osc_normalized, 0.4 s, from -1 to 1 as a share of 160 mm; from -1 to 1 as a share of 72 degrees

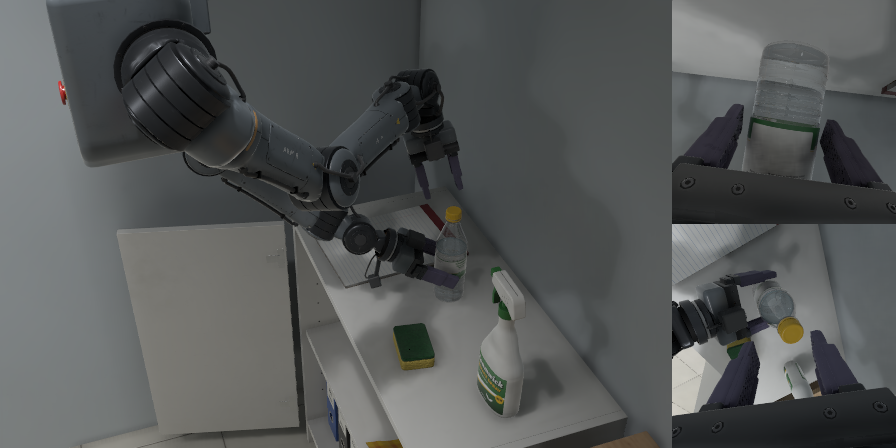R 555 80 616, 20 -21 -96, 95 -19 24, 54. L 572 61 423, 86 -29 -43, 33 95 0, 80. Base. Camera -56 -1197 1547, 24 77 -59, 95 -31 -3

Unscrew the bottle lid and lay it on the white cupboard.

[0.025, -0.030, -0.037, 0.039, 0.035, -0.001, -0.07, 0.048, -0.019, -0.025, -0.006, 0.001, 0.000, -0.49, 0.000, 0.000, 0.000]
